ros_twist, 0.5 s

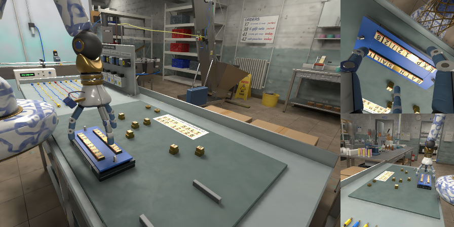R 319 -178 82, -1 -10 -99, -5 99 -10, 138, tips 0 -76 147, 67 39 147, -67 39 147. Base. Camera 153 -697 346, 61 71 -35, 76 -64 4

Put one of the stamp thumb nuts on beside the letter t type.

twist: {linear: {x: 0.171, y: 0.092, z: 0.000}, angular: {x: 0.06, y: 0.01, z: 0.14}}
gripper: {position: 0.101}
thumb: {thumb_x: 0.000, thumb_y: 0.018, thumb_z: 0.001}
index: {index_x: -0.031, index_y: -0.017, index_z: 0.001}
middle: {middle_x: 0.030, middle_y: -0.016, middle_z: 0.001}
cmd_vel: {linear: {x: 0.000, y: 0.000}, angular: {z: 0.000}}
